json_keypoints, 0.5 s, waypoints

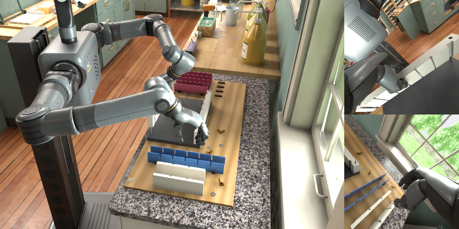R 521 -379 211, 0 1 -100, 100 10 0, 39, tips 17 19 124, 26 74 125, 6 74 124, -15 74 121. L 408 36 129, -1 2 -100, 97 -25 -2, 17, tips 17 -29 124, 25 -63 125, 6 -63 124, -14 -63 121. Base. Camera 474 -1245 874, -1 84 -55, 100 2 0
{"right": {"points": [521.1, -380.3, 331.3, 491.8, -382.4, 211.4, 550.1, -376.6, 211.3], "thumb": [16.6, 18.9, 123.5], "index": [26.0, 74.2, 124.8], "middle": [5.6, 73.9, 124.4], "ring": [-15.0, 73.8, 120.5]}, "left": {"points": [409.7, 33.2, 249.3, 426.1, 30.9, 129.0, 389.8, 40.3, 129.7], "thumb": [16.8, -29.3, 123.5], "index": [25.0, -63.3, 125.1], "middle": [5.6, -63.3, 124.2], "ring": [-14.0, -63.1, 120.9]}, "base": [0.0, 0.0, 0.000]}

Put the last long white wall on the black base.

{"right": {"points": [520.6, -379.8, 331.5, 491.2, -381.9, 211.5, 549.5, -376.1, 211.5], "thumb": [16.6, 18.3, 123.5], "index": [26.1, 75.1, 124.8], "ring": [-15.1, 73.8, 120.5]}, "left": {"points": [409.6, 32.8, 201.1, 418.3, 32.2, 80.9, 396.1, 38.0, 81.4], "thumb": [20.7, -64.3, 107.7], "index": [23.0, -41.5, 116.7], "middle": [5.6, -52.3, 119.2], "ring": [-14.0, -58.8, 119.7]}, "base": [-0.2, 0.0, 0.000]}
